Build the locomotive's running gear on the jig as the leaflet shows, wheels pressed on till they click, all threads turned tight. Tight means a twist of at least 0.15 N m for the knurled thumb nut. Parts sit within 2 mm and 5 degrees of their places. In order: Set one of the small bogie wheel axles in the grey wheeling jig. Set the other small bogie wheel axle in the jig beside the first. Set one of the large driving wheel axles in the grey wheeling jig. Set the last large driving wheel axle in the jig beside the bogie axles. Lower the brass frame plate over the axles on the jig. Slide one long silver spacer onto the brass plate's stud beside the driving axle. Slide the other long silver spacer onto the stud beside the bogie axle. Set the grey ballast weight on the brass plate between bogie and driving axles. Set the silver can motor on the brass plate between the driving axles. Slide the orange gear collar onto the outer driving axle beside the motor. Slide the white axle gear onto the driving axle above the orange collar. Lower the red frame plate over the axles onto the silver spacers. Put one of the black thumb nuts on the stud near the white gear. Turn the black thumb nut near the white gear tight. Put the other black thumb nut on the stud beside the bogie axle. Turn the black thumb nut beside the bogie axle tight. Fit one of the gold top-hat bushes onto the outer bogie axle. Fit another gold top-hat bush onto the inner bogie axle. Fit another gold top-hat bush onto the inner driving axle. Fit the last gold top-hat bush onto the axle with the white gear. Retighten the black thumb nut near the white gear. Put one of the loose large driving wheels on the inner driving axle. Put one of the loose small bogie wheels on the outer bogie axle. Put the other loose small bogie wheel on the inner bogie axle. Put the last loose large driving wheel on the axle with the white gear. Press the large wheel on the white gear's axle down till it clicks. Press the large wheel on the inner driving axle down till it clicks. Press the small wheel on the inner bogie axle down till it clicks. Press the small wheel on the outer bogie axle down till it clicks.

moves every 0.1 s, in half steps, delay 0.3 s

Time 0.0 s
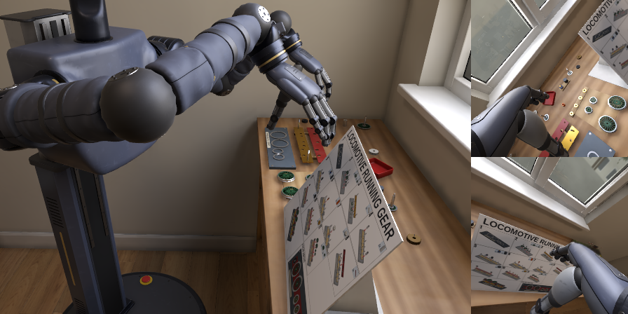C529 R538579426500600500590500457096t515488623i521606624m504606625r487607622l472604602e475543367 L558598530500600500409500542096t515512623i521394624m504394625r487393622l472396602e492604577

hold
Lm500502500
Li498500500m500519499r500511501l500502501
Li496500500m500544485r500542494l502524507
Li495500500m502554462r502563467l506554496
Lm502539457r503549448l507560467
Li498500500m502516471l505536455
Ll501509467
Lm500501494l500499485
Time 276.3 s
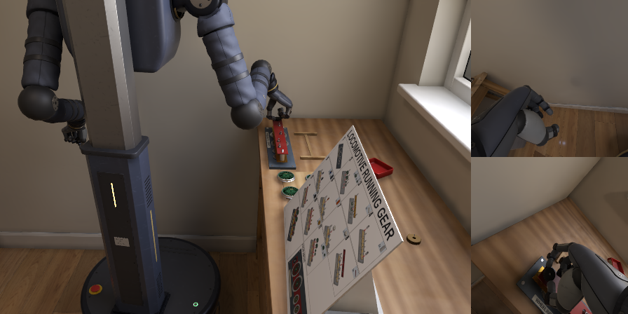C529 R545649596487599496596514523011t509529607i526565609m506545570r490542562l478541556e514606512 L356675584500600500560500420010t515471624i515436626m506456574r490460566l478461559e375592492

Rt500503499i501496499
Rt504507499i497493498
Rt506510498i494491497
Rt507507499
hold
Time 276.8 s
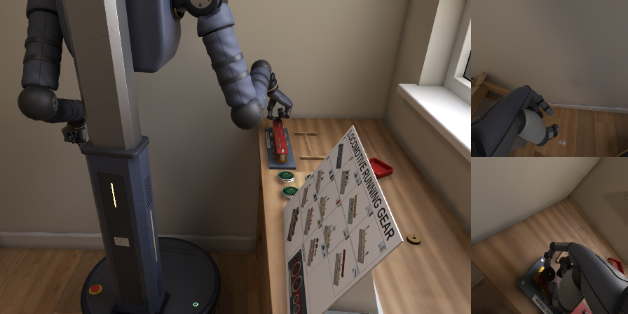C529 R545649596487599496596514522007t504531606i530561608m506545570r490542562l478541556e514606512 L356675584500600500560500420010t515471624i515436626m506456574r490460566l478461559e375592492

hold
R500502500
Rt505505498
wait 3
Ri496493496
Rt504506497
Rt501503499i498496498
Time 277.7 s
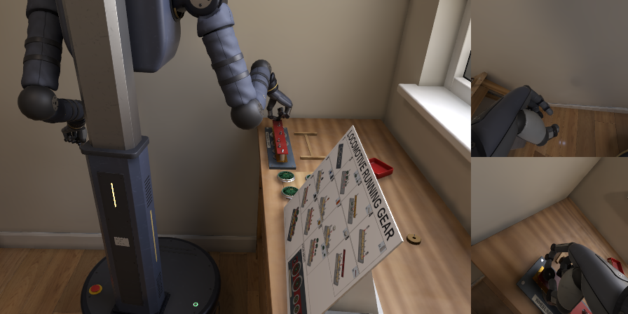C529 R545649596487599496596514523004t508534607i528560609m506545570r490542562l478541556e514606512 L356675584500600500560500420010t515471624i515436626m506456574r490460566l478461559e375592492

Rt499498500i502501499
Rt498496500i503503499
Rt500496500i500504500
Rt505496500i496505500
Rt509497500i491504500
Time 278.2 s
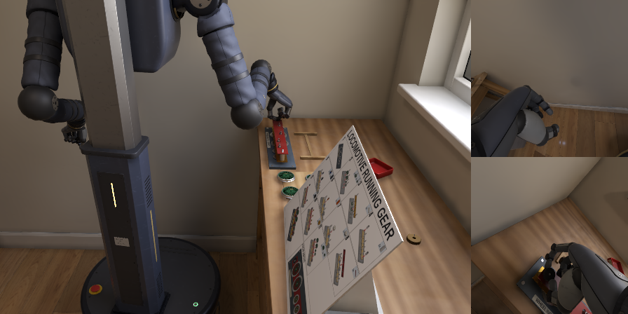C529 R545649596487599496596514523006t507532607i528561609m506545570r490542562l478541556e514606512 L356675584500600500560500420010t515471624i515436626m506456574r490460566l478461559e375592492

Rt510498500i491503500
Rt499500500i501500500
Rt501499500i498501500m500499503r500499502l500499501
Rt502498500i497501499m500499504r500498504l501498503
hold
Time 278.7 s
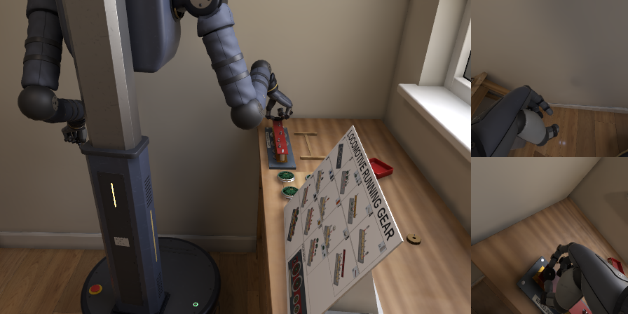C529 R545649596487599496596514522014t516527607i520568608m506545570r490542562l478541556e513606512 L356675584500600500560500420010t515471624i515436626m506456574r490460566l478461559e375592492

R500500500502500490500l500500502
R498500500508500475500i499500500l500500501
R496500499508500477500
hold
hold
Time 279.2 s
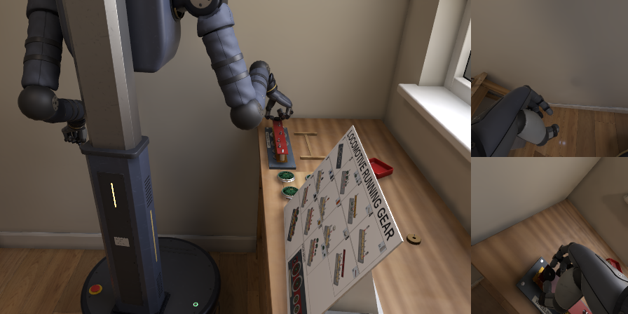C529 R545649596492600497597508523016t517525607i518569608m506544574r490540566l478539559e513606512 L356675584500600500560500420010t515471624i515436626m506456574r490460566l478461559e375592492

hold
Rt501505500i501495500
hold
Rt500504500i500495500
Rt500498499i500499499
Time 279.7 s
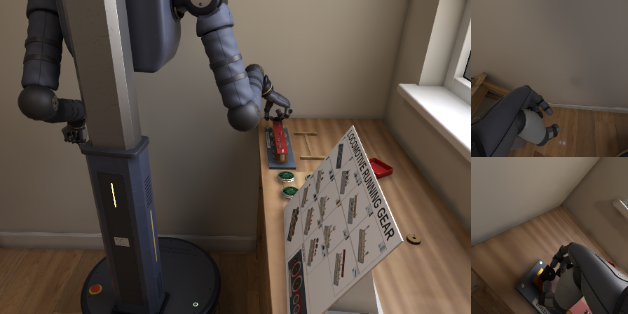C529 R545649596499600500597501523016t517525607i517568608m506544574r490540566l478539560e511606509 L356675584500600500560500420010t515471624i515436626m506456574r490460566l478461559e375592492

Rt500501498i501497498m500500499r500500498l500500499
Rt500504498i501495497m500500497r500500497l501500497
Rt500505498i501494498r500500497
Rt500506498m500500497r500500497l501501497
Ri501494498m500500497r500500497
Rm500500497r500500497l500500498
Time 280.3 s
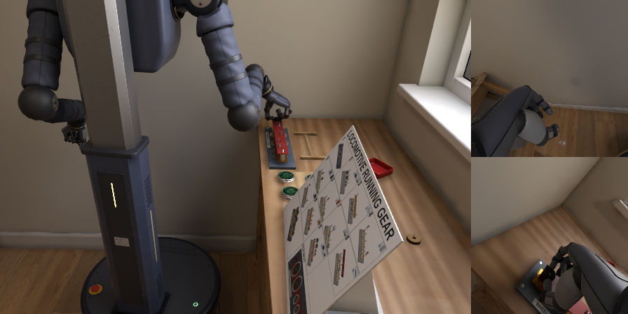C529 R545649596499600500597501523010t518528606i518564607m506544572r490540564l479539558e511606509 L356675584500600500560500420010t515471624i515436626m506456574r490460566l478461559e375592492

Rm500500497r500500497l500500498
Ri501493497m500500497l500500498
Rm500500497r500501497l500501498
hold
Rm500500497l500501498
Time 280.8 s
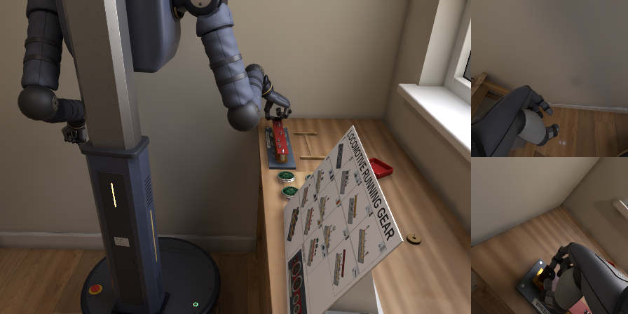C529 R545649596499600500597501523010t518529606i518564608m506544567r490540560l479540554e511606509 L356675584500600500560500420010t515471624i515436626m506456574r490460566l478461559e375592492

Rm500501498r500501499
hold
hold
Rr499501499l500501500
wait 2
Ri501495498m500500501r500500501
Rt500499500i500503500m500500502r500499502l500499501
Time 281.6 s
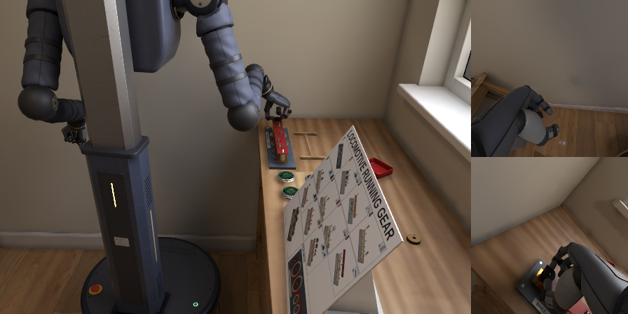C529 R545649596499600500597501523010t517529606i518564608m506545563r490542556l478542551e511606509 L356675584500600500560500420010t515471624i515436626m506456574r490460566l478461559e375592492

Rt500497500i501505500m500500503r500499503l500499502
Rt496498500i504503500l501499502
Rt491500500i509500500m500500502r500500502l501500502
Rt488502500i511496500m500500502r500500502
Rt490503500i509496500l500500501
Rt496505500i503494500
Rt502508499i497492498m500500501r500500501l500500501
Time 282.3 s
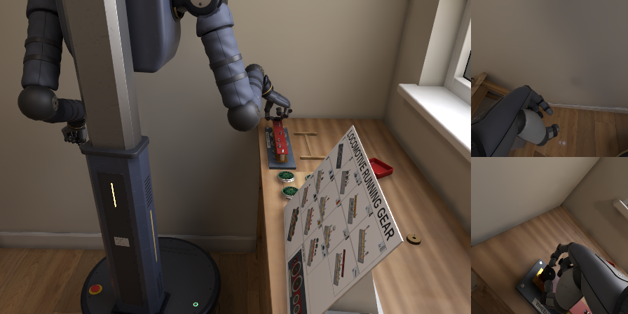C529 R545649596499600500597501523014t513527606i523568608m506545566r490541560l478541554e511606509 L356675584500600500560500420010t515471624i515436626m506456574r490460566l478461559e375592492

Rt506509498i495491497
Rt506506498i495493497m500500501
Rt506505498
Rt506505498i495494497r500500501l501499501
Rt507505498i495495497m500500501
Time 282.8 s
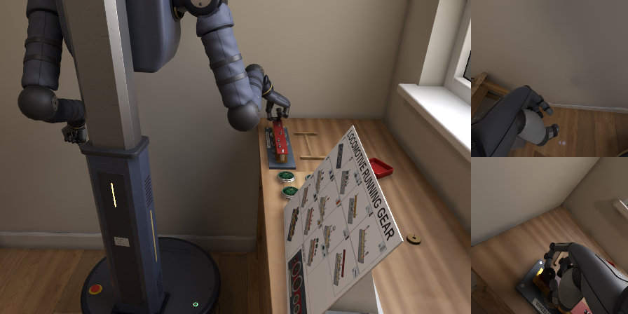C529 R545649596499600500597501523003t506534606i529560607m506545568r490541561l478541555e511606509 L356675584500600500560500420010t515471624i515436626m506456574r490460566l478461559e375592492

Rt508504497i494495496
Rt509504497i494494496
Rt509504497i494493496
Rt508505497
Rt507505496
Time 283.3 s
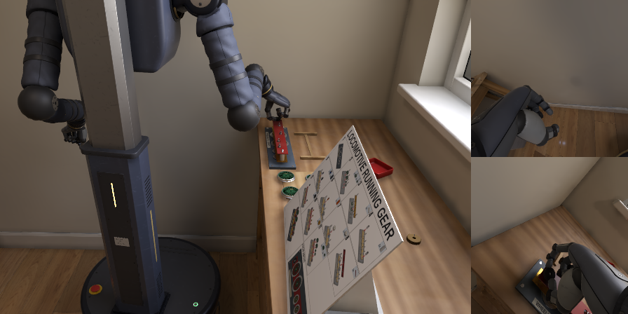C529 R545649596499600500597501523006t509533607i525563609m506545570r490541562l479540556e511606509 L356675584500600500560500420010t515471624i515436626m506456574r490460566l478461559e375592492

Rt504498499i499499499
Rt502497499i499502499
Rt501496500i499504500
Rt498497500i501503500
Rt493499500i507501500
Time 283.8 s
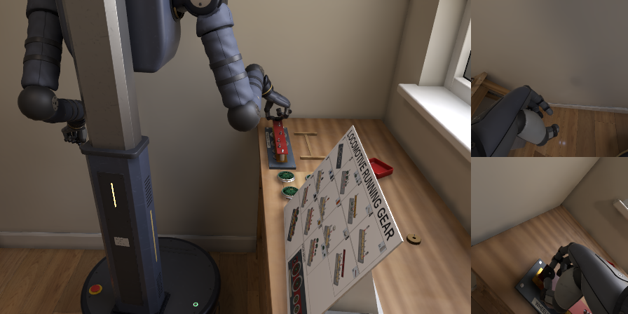C529 R545649595499600500597501523010t518530606i518565608m506545570r490541562l479540556e511606509 L356675584500600500560500420010t515471624i515436626m506456574r490460566l478461559e375592492

R500500500t488502500i512497500
Rt487504500i512495500
Rt492505500i506494499
Rt499506499i500493498
Rt505509498i496491497
